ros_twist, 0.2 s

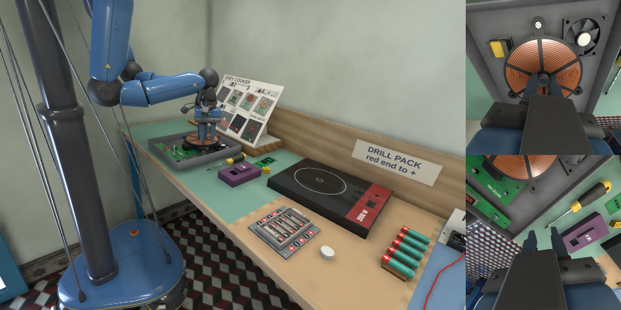R 291 -280 971, 0 -1 -100, 86 -50 0, 31. L 373 -127 917, 0 0 -100, -26 -97 0, 24. Base. Camera -184 -947 1295, 61 66 -43, 75 -65 7

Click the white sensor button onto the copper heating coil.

right_twist: {linear: {x: 0.000, y: 0.000, z: 0.000}, angular: {x: 0.00, y: 0.00, z: 0.00}}
right_gripper: {position: 0.031}
left_twist: {linear: {x: 0.001, y: 0.000, z: 0.010}, angular: {x: 0.02, y: 0.03, z: 0.00}}
left_gripper: {position: 0.039}
cmd_vel: {linear: {x: 0.002, y: -0.001}, angular: {z: 0.00}}
